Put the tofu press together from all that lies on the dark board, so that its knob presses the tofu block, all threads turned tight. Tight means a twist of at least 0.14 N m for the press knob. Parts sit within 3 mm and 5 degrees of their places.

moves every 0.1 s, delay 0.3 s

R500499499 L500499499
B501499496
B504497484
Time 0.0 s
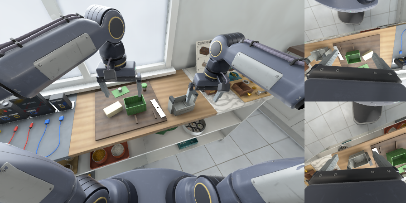C549 R554598335500600500400500497110e579537261 L474582328500600500400500497110e428536265

R500500499 L500500499 B507494468
B511491453
B514488441
B516485431
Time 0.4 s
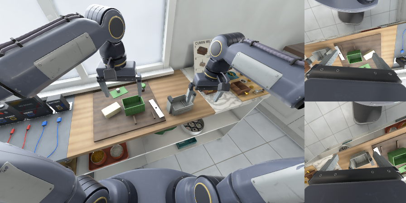C549 R554598335500600500400500498110e580537261 L474582328500600500400500497110e428536266

B516484427
B517484424
B516486429
B515487435
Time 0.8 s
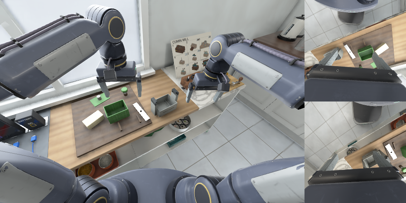C549 R554598335500600500400500498110e578537262 L474582328500600500400500497110e427536262

B512489445
B510491458
B506494473
hold
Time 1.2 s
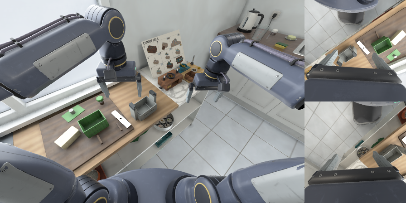C549 R554598335500600500400500498110e579537260 L474582327500600500400500497110e428536265

hold
hold
hold
hold
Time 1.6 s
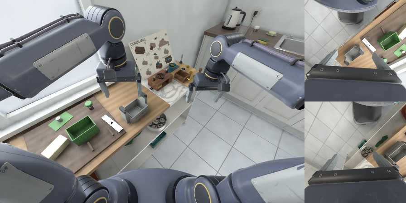C549 R554598335500600500400500498110e579537260 L474582327500600500400500497110e428536265

hold
hold
L495503499
L488508499500502500500
L476517498500505500500
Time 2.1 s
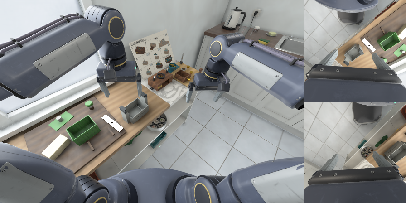C549 R554598335500600500400500498110e579537261 L474582328500600500400500497110e428536266

L467524498500510500500
L458530498500514500500
L454533498500517500500
L452535498500518500500
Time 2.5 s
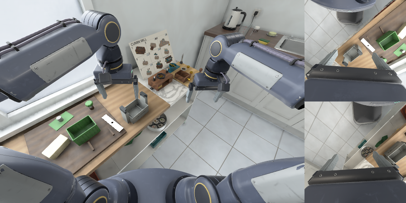C549 R554598335500600500400500498110e579537261 L469586328500600500400500500110e426536263

L452536498501518500500
L452535498501518500500
L453535498500518500500
L452535498500518501500
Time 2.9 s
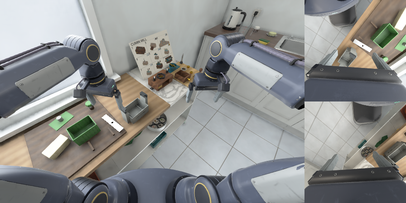C549 R554598335500600500400500498110e580537261 L452599327500600500403500523110e422536255

L452535498500518501500
L454534498501518500500
L456533498501517500500
L461528498501514501500
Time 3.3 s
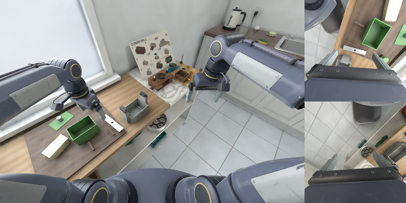C549 R554598335500600500400500498110e580537261 L429616327500600500413500549110e421537252

L469522498500510501500
L479515499
L488508499
L495503499
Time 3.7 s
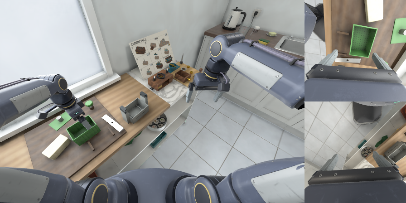C549 R554598335500600500400500498110e580537261 L414628326501600500425500566110e421537255

hold
hold
L500499499500501500500
hold
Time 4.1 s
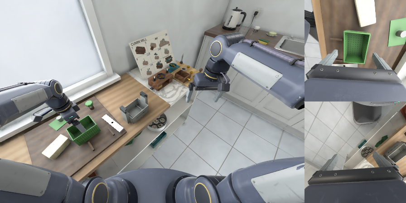C549 R554598335500600500400500498110e580537261 L407633326500600500428500569110e420538258

hold
hold
hold
L501499499
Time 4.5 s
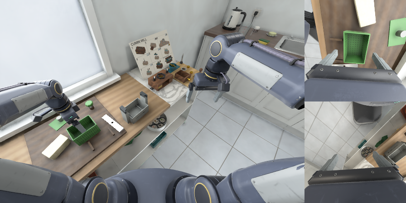C549 R554598335500600500400500498110e580537261 L407633326500600500428500570110e420538258

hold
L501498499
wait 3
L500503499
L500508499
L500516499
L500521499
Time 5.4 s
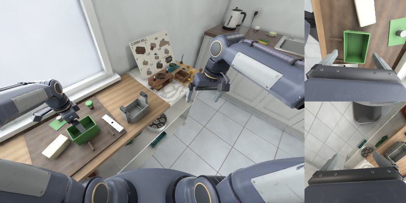C549 R554598335500600500400500498110e580537261 L408632326500600500428500570110e420538258

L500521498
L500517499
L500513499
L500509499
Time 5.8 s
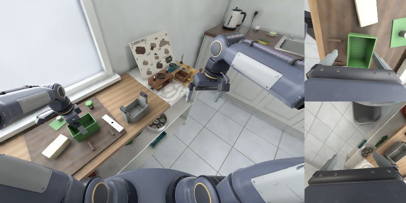C549 R554598335500600500400500498110e580537261 L407638326500600500428501570110e419538261

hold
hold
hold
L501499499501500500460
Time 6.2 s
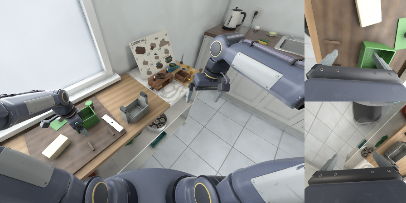C549 R554598335500600500400500498110e580537261 L407644326500600500428500570110e419539264

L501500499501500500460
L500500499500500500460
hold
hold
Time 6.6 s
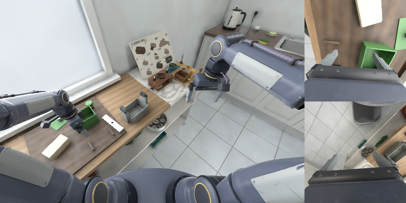C549 R554598335500600500400500498110e580537261 L407645326500600500428500570110e419539264

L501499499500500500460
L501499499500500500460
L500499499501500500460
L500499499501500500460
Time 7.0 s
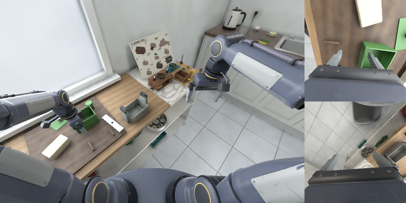C549 R554598335500600500400500498110e580537261 L407645326500600500428500570075e419539265

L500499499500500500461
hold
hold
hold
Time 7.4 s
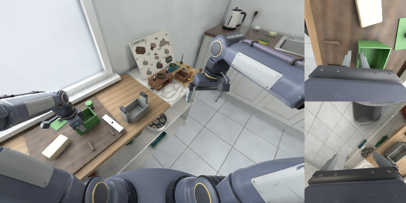C549 R554598335500600500400500498110e580537261 L407645326500600501428500570017e419539264

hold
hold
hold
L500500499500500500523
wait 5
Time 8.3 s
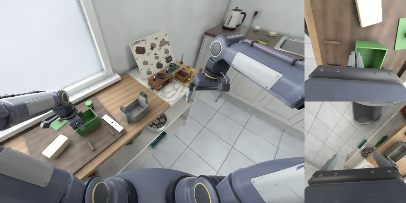C549 R554598335500600500400500498110e580537261 L407645326500600500428500570003e419539264

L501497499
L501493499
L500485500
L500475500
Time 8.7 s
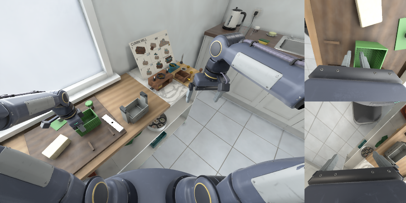C549 R554598335500600500400500498110e580537261 L407645326500600500428500570026e419539264

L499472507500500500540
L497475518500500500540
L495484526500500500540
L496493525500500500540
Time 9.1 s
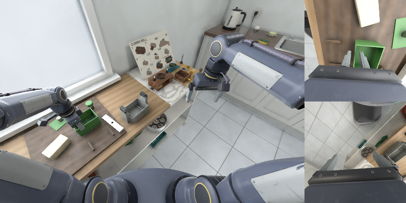C549 R554598335500600500400500498110e580537261 L407638326500600500428500570026e420538260

L497498518500500500540
L498499512500500500540
L499499506500500501537
hold
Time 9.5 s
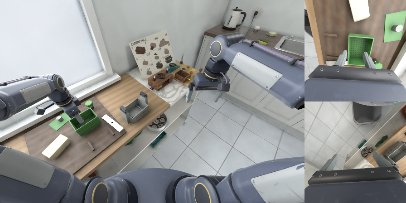C549 R554598335500600500400500498110e580537261 L406632335500600500428500570058e419539266

L500500500501500500500
hold
hold
hold
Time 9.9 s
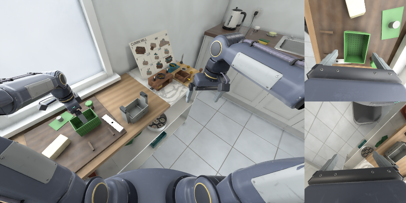C549 R554598335500600500400500498110e580537261 L405632339500600500428500570110e419540269

L500503499
L500508499
L500516499
L500522500
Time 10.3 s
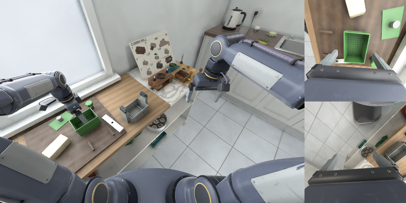C549 R554598335500600500400500498110e580537261 L405632339500600501428500570110e419540269

L500522500
L500519499
L500513499
L500509499
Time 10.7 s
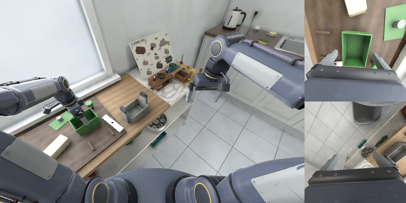C549 R554598335500600500400500498110e580537261 L405639339500600500428500570110e418541272

hold
hold
hold
L501499499500500500460
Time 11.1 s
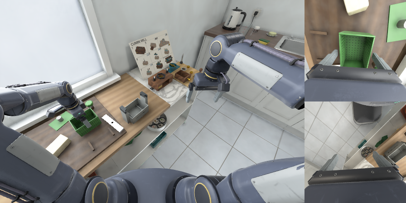C549 R554598335500600500400500498110e580537261 L405645339500600500428500570110e417542275

L500499499500500500460
L500500499500500500460
hold
L501499499500500500460
L501499499500500500490
L500499499500500500490
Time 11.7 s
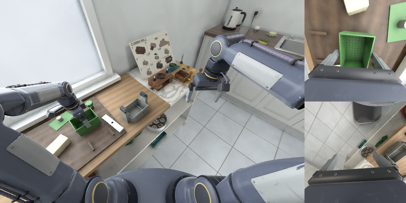C549 R554598335500600500400500498110e580537261 L405645339500600500428500569090e417542275

L500499499500500500490
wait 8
L500493499
L500485499
L501471500
L502459500
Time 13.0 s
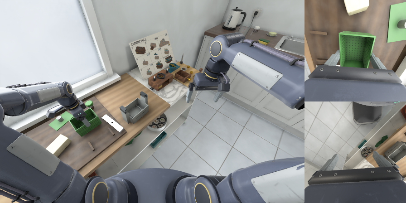C549 R554598335500600500400500498110e580537261 L405645339500600500428500569089e418542275

L506449502
L513445506
L524451513500499500500
L535461519
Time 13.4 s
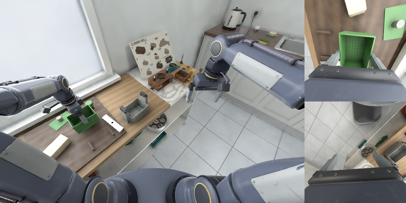C549 R554598335500600500400500498110e580537261 L405635339500600500428500569089e419540270

L544475523
L549486526500499500500
L550494527
L552497528
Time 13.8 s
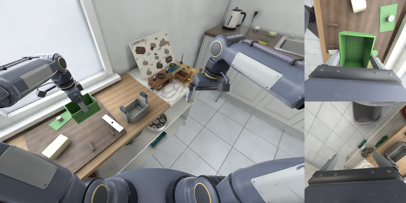C549 R554598335500600500400500498110e580537261 L414615344500600500427500569089e421539268

L552499528
L552500527500499500500
L550500527
L548500526
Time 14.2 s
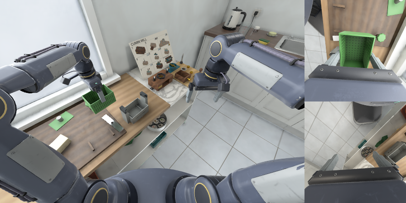C549 R554598335500600500400500498110e580537261 L437612357500600500427500568089e427541282

L540502521
L531504516
L518506509
L509506504
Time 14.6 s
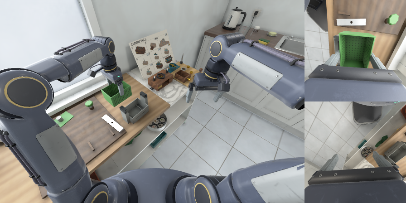C549 R554598335500600500400500498110e579537260 L455612367499600499426500567089e434544292

L503504501
hold
hold
hold
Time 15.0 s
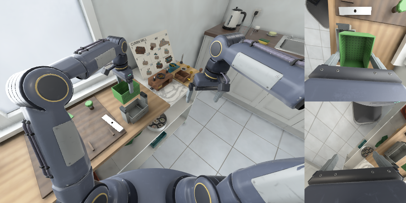C549 R554598335500600500400500498110e579537260 L464614372500600500426500567089e439547298

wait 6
L499499499
hold
hold
hold
L504501495501499501500
L508503490501499502500
L515506484501500503500
L520510480500500503500
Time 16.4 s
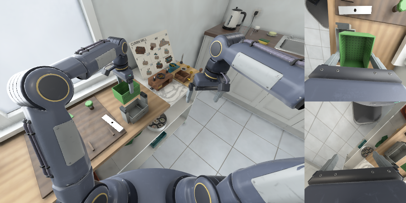C549 R554598335500600500400500498110e579537260 L464615372500600500426500567089e439547298

L521516481500500503500
L517522483500500503500
L510526489501500503500
L503527495501500502500
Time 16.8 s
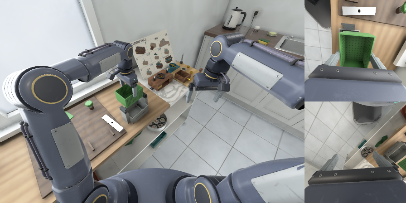C549 R554598335500600500400500498110e579537260 L471619366496600501426496567089e441545295

L500520498500500501500
L499511499
L501505499
L503503499
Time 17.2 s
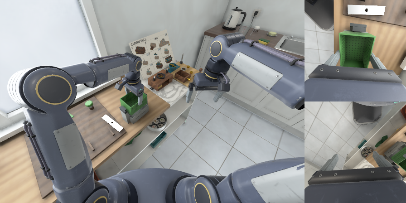C549 R554598335500600500400500498110e579537260 L474630363492600502426493567089e443546297

L502502499500500498500
L499503500500500496500
L496505499499500494500
L495508499499500494500
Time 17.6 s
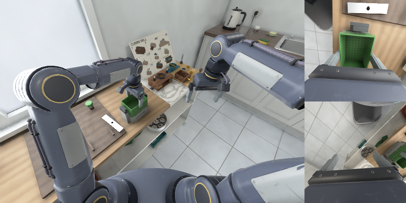C549 R554598335500600500400500498110e579537260 L475632363492600501426493567089e444546297

L497513499
L499518499500500498500
L500520499
L499520499500500500500
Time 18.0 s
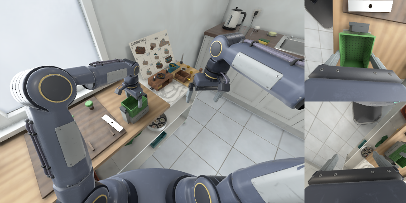C549 R554598335500600500400500498110e579537260 L474635363499600500426499567089e441547298

L499513499
L500506499
L500501499
hold
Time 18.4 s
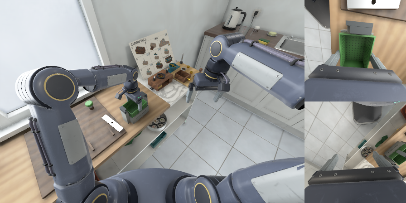C549 R554598335500600500400500498110e579537260 L474643363500600500426500567089e441549301

hold
L499499499500500500512
hold
hold
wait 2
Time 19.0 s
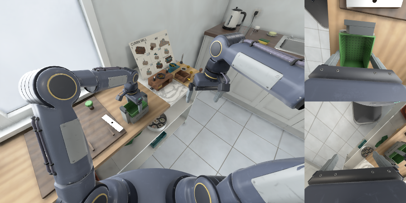C549 R554598335500600500400500498110e579537260 L474645363500600500426500567089e441549301

L500500499
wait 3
L500493499
L500485499
L499472499
L497462497
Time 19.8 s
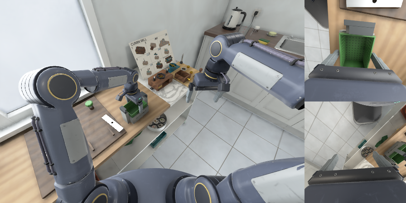C549 R554598335500600500400500498110e579537260 L474645363500600500426500567101e441549301

L486457490
L474461483500499500466
L461476476500497500500
L454490471500496500500
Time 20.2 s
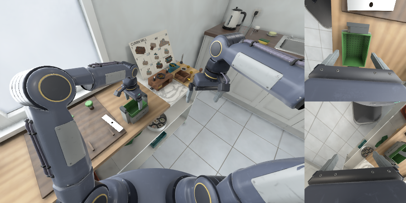C549 R554598335500600500400500498110e579537260 L473635363500600500426500567101e440546297

L451498469500495500500
L451500469499495500500
L450503469499495500500
L451504469500495500500
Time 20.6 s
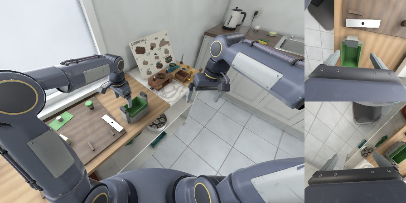C549 R554598335500600500400500498110e579537260 L459624354500600501423500564088e431541284

L452505469500494501500
L452506469500494501500
L452508470499495500500
L452509470500495500500
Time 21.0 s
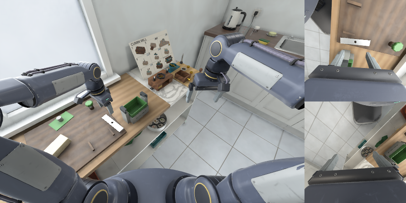C549 R554598335500600500400500498110e580537261 L437625340501600501418500558067e423538266

L452511469500495500500
L452511469500494501500
L453511470500494501500
L452511470500494501500
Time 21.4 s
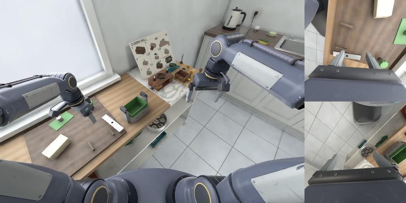C549 R554598335500600500400500498110e580537261 L419628329501600500415500552067e421537258

L452512470500495500500
L455511471499495500500
L460509474
L469507480500498501500
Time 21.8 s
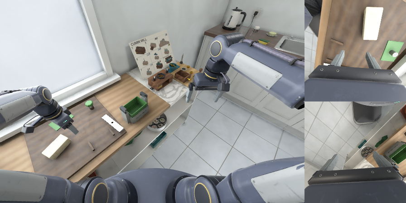C549 R554598335500600500400500498110e580537261 L397634315500600501410500544067e421537251

L479505486
L488502491
L495500496
hold
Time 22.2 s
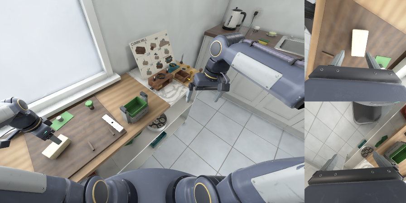C549 R554598335500600500400500498110e580537261 L382638306500600500408500540067e421537253

hold
hold
hold
hold
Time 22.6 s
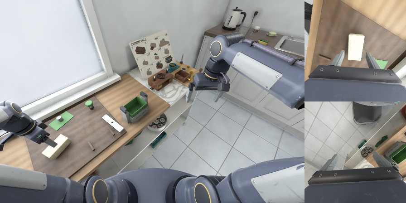C549 R554598335500600500400500498110e580537261 L380638305500600500408500540067e420537253

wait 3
L501506500
L501513500
L501522500
L500525499
L500522499
L501515499
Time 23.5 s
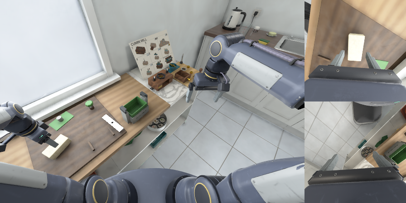C549 R554598335500600500400500498110e580537261 L380641305500600500408500540067e420537255

L501506499
L500501499500499500500
L500499499
L500499499500500500496
